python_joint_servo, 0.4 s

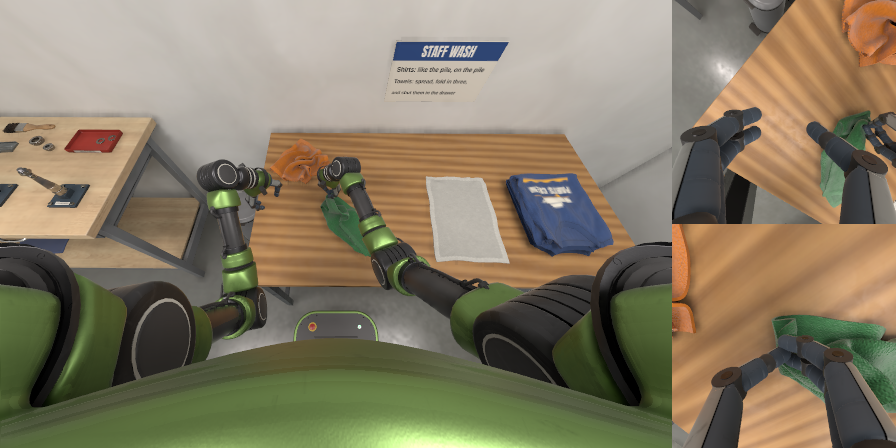R joints -20 25 72 25 -61 133, 644 28 878, 10 -1 -99, -50 -87 -5, 0, tips 0 -2 140, 12 2 143, -12 7 146. L joints 11 6 119 36 -95 128, 530 238 1003, 14 0 -99, 61 -79 9, 49, tips 0 34 145, 12 -33 147, -12 -33 147. Torso joints 678. Base. Head 0 63. Camera 97 1 1663, 45 0 -89, 0 -100 0
right.servo_j([-0.358, 0.437, 1.251, 0.444, -1.071, 2.328])
right.gripper.move(0.000)
right.move_thumb(0.000, -0.002, 0.140)
right.move_index(0.012, 0.002, 0.143)
right.move_middle(-0.012, 0.007, 0.146)
left.servo_j([0.189, 0.111, 2.080, 0.635, -1.657, 2.236])
left.gripper.move(0.049)
left.move_thumb(0.000, 0.034, 0.145)
left.move_index(0.012, -0.033, 0.147)
left.move_middle(-0.012, -0.033, 0.147)
torso.move(0.678)
base.move(0.000, 0.000, 0.000)
head.move(-0.002, 1.099)

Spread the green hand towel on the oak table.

right.servo_j([-0.369, 0.531, 1.019, 0.483, -0.941, 2.267])
right.move_thumb(0.000, 0.011, 0.133)
right.move_index(0.012, -0.009, 0.137)
right.move_middle(-0.012, -0.009, 0.137)
left.gripper.move(0.050)
